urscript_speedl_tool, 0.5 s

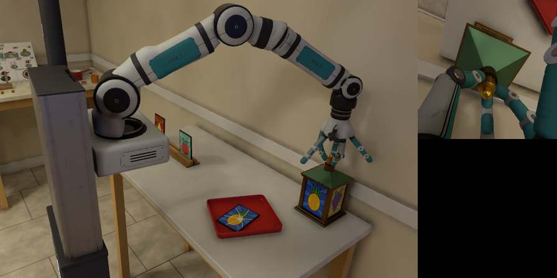R 428 514 998, 0 100 0, -11 0 99, 21, tips 0 -19 147, 112 -36 130, 11 15 146, -11 15 146, -112 -36 130. Base. Camera 1591, 2 42 91, 100 -4 0

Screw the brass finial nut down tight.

speedl(in_tool([0.001, -0.002, 0.000, 0.00, -0.01, 1.86]), a=5)
rq_move(248)
set_thumb([0.000, 0.012, -0.007])
set_index([-0.020, 0.007, 0.017])
set_middle([-0.006, -0.008, -0.005])
set_ring([0.005, -0.008, -0.005])
set_little([0.020, 0.007, 0.016])
set_base([0.000, 0.000, 0.000])
